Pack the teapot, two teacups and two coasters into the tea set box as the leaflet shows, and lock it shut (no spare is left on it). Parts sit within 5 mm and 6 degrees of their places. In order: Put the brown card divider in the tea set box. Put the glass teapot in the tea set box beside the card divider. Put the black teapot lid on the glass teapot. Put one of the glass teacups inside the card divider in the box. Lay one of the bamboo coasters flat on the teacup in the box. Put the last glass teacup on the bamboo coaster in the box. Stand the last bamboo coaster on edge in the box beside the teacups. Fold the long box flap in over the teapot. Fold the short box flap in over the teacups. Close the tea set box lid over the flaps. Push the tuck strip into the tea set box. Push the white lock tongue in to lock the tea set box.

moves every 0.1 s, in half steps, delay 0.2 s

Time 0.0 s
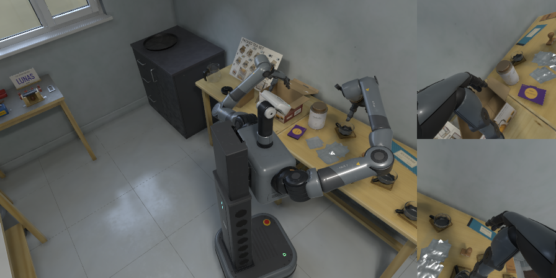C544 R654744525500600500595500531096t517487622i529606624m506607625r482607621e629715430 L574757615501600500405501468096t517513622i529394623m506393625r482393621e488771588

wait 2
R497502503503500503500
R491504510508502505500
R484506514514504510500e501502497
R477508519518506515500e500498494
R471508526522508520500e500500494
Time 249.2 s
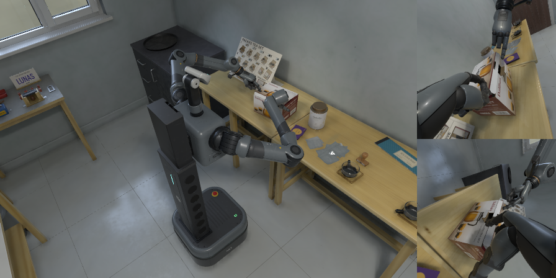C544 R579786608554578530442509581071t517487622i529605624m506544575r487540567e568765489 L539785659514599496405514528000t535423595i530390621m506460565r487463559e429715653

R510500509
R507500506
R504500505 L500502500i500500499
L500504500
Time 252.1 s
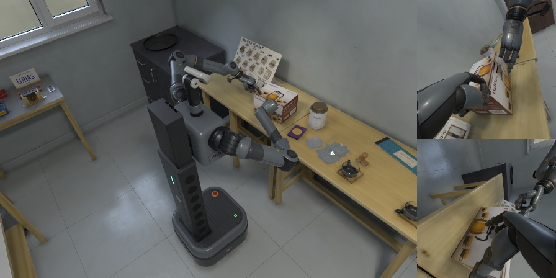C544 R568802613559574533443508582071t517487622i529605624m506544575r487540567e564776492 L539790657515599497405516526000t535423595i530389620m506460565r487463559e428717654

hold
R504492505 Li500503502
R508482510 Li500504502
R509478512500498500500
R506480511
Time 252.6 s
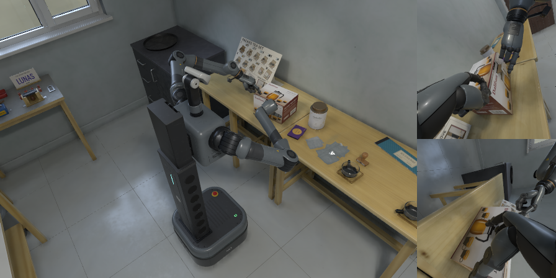C544 R568802614559574534443508582071t517487622i529605624m506544575r487540567e564777493 L539790657515599496405516526000t535423595i530389620m506460565r487463559e428717654

R505480507
R503476503
R505476502
R506478504
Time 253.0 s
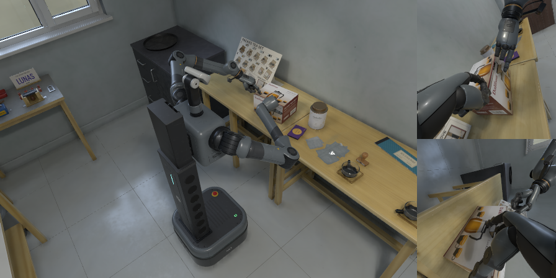C544 R569797616558574534442508581071t517487622i529605624m506544575r487540567e565774495 L539790657516599496405516526000t535423595i530390621m506460565r487463559e428717654

R507480508
R510482509
R512488508501500502500
R510494509 L500508500
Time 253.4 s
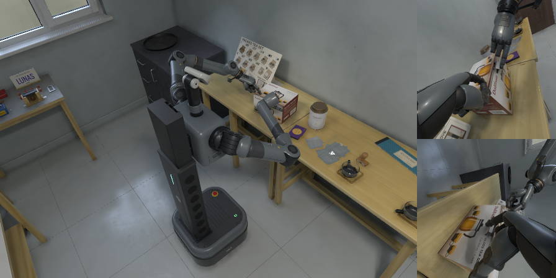C544 R570792617558574534442508581071t517487622i529605624m506544575r487540567e566772496 L539790657516599496405516526000t535423595i530390621m506460565r487463559e428717654

R507498506 L500500500
L500490500
L500478500
L501470502
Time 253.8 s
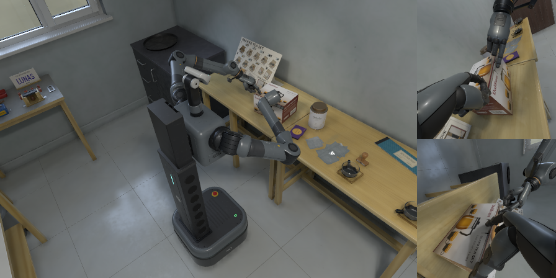C544 R572790618558574534442507581071t517487622i529605624m506544575r487540567e567771498 L539790657515599496405516526000t535423595i530390621m506460565r487463559e428717654

L501478502i500499499
Li500498499
Li500497499
hold
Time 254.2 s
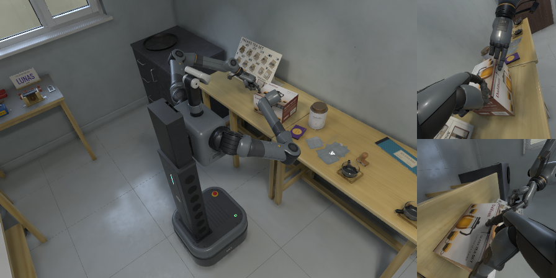C544 R572790618558574535442507581071t517487622i529605624m506544575r487540567e567771498 L539785657514599497405514526000t535423595i529393622m506460565r487463559e428715653

hold
R503502501
R503502503
R500500500
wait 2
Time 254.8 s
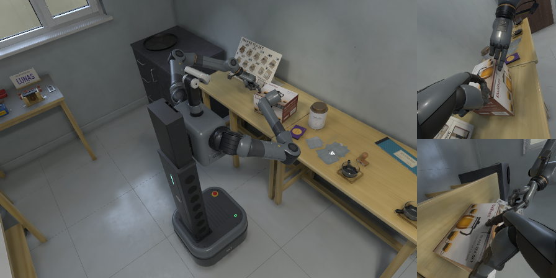C544 R572790619558574535442507581071t517487622i529606624m506544575r487540567e567771498 L539785657514599497404514526000t535423595i530390621m506460565r487463559e428715653

hold
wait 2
R490498489 L496494500
R481492477 L489488498
R482480464 L478476493e471500496
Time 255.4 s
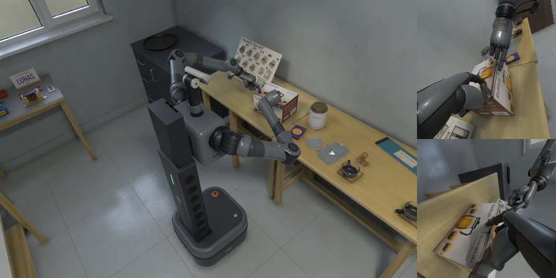C544 R572790618558574534442507581071t517487622i529605624m506544575r487540567e567771498 L539785657514599497404514526000t535423595i530390621m506460565r487463559e428715653

R489466453 L471466490e462502495
R496456444 L464462490
R501454444 L462460491
R502464459 L462462491
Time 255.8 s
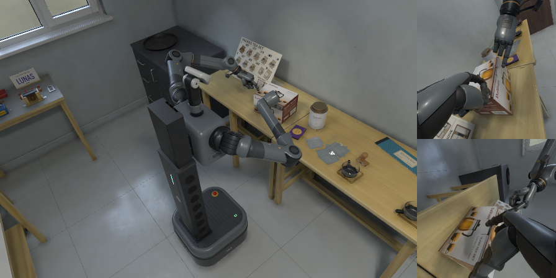C544 R569786611558574535442507581071t517487622i529605624m506544575r487540567e567769491 L534781656514599497404514526000t535423595i530390621m506460565r487463559e422714652

R501478474 L467464491
R502488489 L477474496
L486484497
L493494498
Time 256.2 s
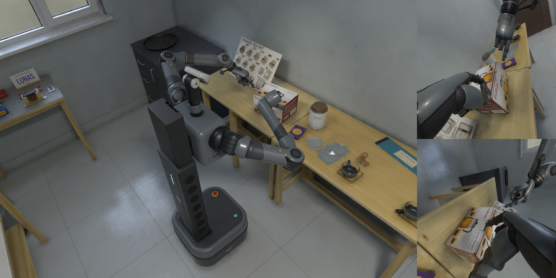C544 R569778603558574535442507581071t517487622i529605624m506544575r487540567e568765483 L527773654514599497404514526000t535423595i530390621m506460565r487463559e413714649

hold
hold
hold
hold
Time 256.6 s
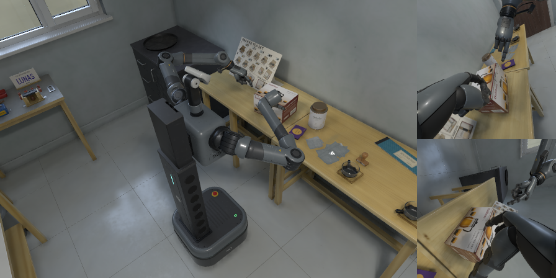C544 R569777602558574534442507581071t517487622i529605624m506544575r487540567e568764483 L524770654514599497404514526000t535423595i530390621m506460565r487463559e411714648

hold
hold
hold
hold
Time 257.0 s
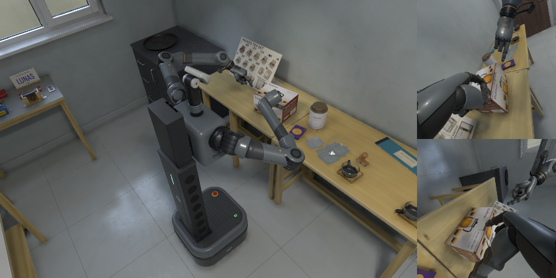C544 R569777602558574534442507581071t517487622i529605624m506544575r487540567e568764483 L524770654514599497404514526000t535423595i530390621m506460565r487463559e411714648

hold
hold
hold
hold
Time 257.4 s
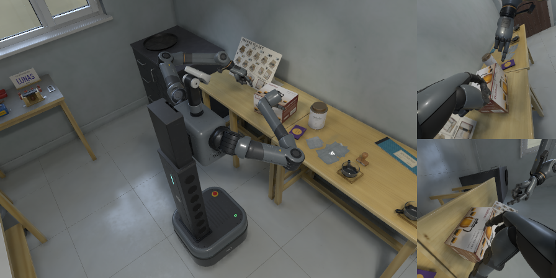C544 R569777602558574534442507581071t517487622i529605624m506544575r487540567e568764483 L524770654514599497404514526000t535423595i530390621m506460565r487463559e411714648

done
